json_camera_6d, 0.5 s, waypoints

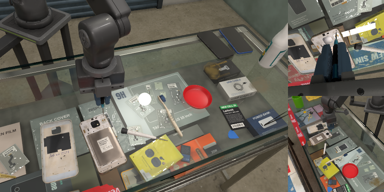R -102 0 548, -10 61 78, 96 -14 24, 10. Camera 537, 10 -61 -79
{"arm": {"position": [-0.102, 0.000, 0.548], "rotation": [-0.255, -0.778, 0.574, 0.961, -0.141, 0.236], "gripper": 0.010}}

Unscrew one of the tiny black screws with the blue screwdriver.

{"arm": {"position": [-0.101, 0.000, 0.548], "rotation": [0.807, -0.413, 0.422, 0.582, 0.675, -0.452], "gripper": 0.001}}
